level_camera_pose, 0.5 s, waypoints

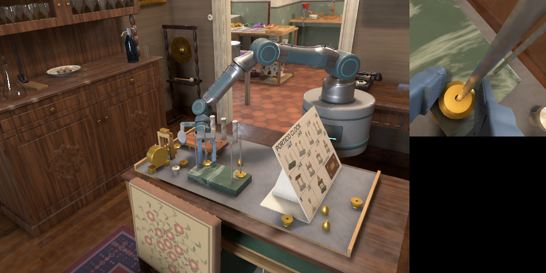R -54 729 1182, -4 75 -66, -100 -8 -3, 40. Base. Camera 796, -3 45 89, 100 6 0
R486682545496575434400492497040 B500500500

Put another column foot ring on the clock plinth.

R486682546496575434400492497051
